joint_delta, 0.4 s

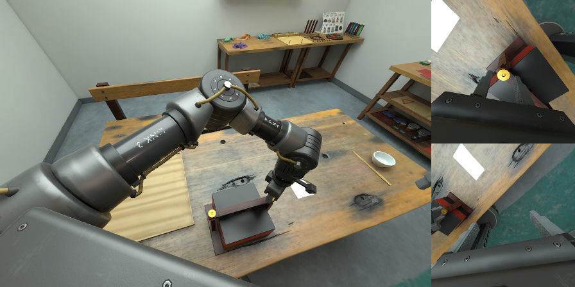R joints -25 132 19 114 -62 29 138, 433 -462 1209, 0 0 -100, 0 -100 0, 110. L joints 95 -21 -116 79 -63 9 -105, 434 -115 971, 0 0 -100, -90 44 0, 45. Torso joints 855. Base. Head 16 48. Camera 126 21 1549, 64 18 -74, 27 -96 0

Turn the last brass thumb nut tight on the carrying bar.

R499500500500500500500500 L535538495465499553432500 B500500500
